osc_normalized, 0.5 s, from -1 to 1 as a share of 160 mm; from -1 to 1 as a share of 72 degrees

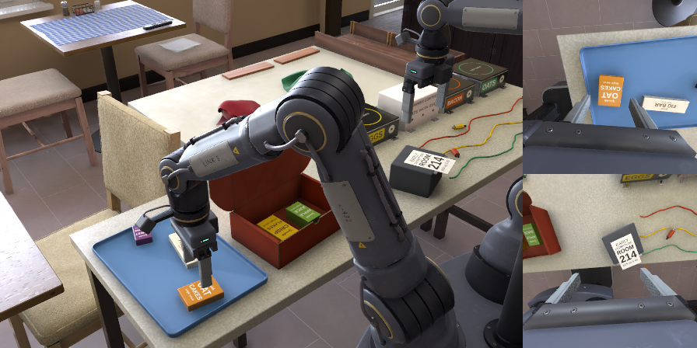R 377 -236 233, 0 0 -100, 0 -100 0, 110. L 413 368 79, 0 0 -100, 99 -16 0, 71. Base. Camera -290 736 776, 68 -51 -53, -62 -79 -3

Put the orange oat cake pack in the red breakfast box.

[0.000, 0.000, 0.000, 0.000, 0.000, 0.000, -1.00, 0.002, -0.007, -0.065, 0.000, 0.000, 0.000, -0.30, 0.000, 0.000, 0.000]
